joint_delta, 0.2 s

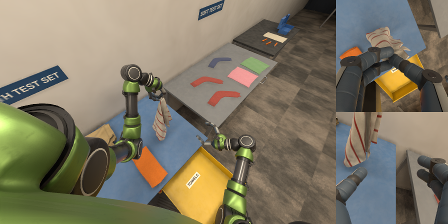R joints 7 -1 101 61 -109 -12, 506 -57 1121, 50 83 -27, 82 -34 47, 78, tips 0 -48 145, 12 47 146, -12 47 146. L joints 16 19 122 51 -109 132, 547 246 1263, 19 -10 -98, 46 -87 18, 0, tips 0 4 142, 12 -6 144, -12 -5 144. Torso joints 828. Base. Head 20 55. Camera 102 25 1823, 54 20 -82, 34 -94 0

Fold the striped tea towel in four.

R497513477494498438502t500499500i500502500m500501500 L500487516518500490500t500479486i500517491m500516491 B500500500
